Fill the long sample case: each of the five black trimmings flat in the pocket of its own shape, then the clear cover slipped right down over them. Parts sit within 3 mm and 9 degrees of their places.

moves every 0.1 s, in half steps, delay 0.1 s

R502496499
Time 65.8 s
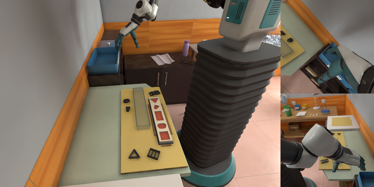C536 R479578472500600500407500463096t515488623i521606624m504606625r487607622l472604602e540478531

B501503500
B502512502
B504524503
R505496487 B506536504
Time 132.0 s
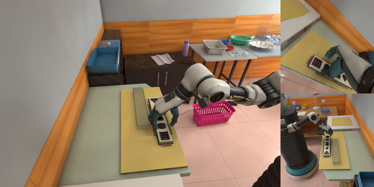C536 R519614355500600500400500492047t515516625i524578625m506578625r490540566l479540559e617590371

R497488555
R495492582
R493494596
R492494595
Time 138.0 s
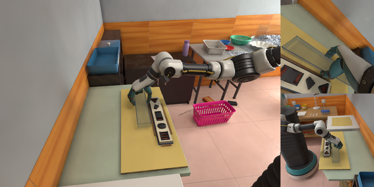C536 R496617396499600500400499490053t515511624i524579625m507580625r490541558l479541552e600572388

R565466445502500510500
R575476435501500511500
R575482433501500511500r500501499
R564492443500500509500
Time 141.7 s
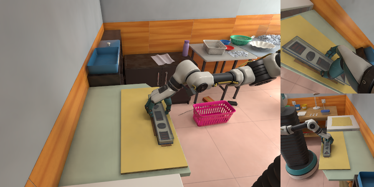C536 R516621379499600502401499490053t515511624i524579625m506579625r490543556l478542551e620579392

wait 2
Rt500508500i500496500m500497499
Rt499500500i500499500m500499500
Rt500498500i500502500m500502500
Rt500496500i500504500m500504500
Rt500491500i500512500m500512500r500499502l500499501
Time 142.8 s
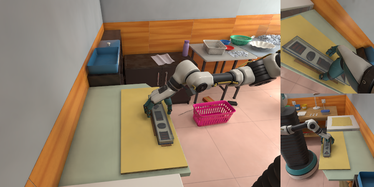C536 R516621379499600502401500490079t515499624i524593625m506593625r490540560l478541554e620579392

Rr500500502
R499492498r500500502
R501486497r500500502l500500502
R502470499r500500502
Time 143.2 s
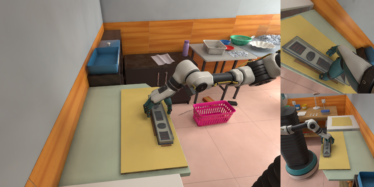C536 R516620379499600502401500490078t515500624i523593626m506593625r490540563l479539558e620579392

R500450500r500500502
R492428506r500500502
R480406518
R465398534
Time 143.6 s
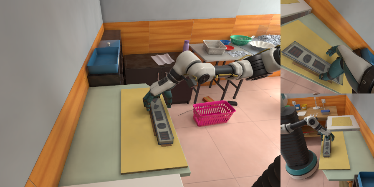C536 R515609380499600502401499490078t515500624i523593626m506593625r490540565l478539560e618575397

R450406548
R445424553
R450440548
R464458535
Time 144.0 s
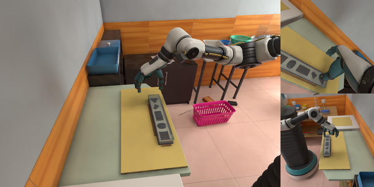C536 R505592390500600501401500490078t515500624i523593626m506593625r490540566l478539560e608565402

R475470523500500500500
R488482512
hold
hold
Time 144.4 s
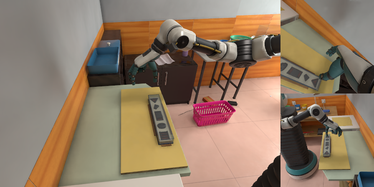C536 R500587395500600501401500490078t515500624i523593626m506593625r490540566l478539560e601562400

hold
hold
hold
hold
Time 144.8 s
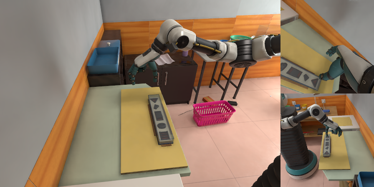C536 R500587395500600501401500490078t515500624i523593626m506593625r490540566l478539560e601562400

hold
hold
hold
hold
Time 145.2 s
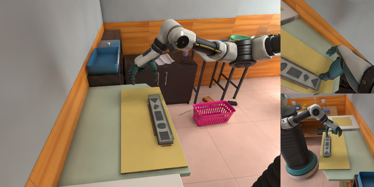C536 R500587395500600501401500490078t515500624i523593626m506593625r490540566l478539560e601562400

done
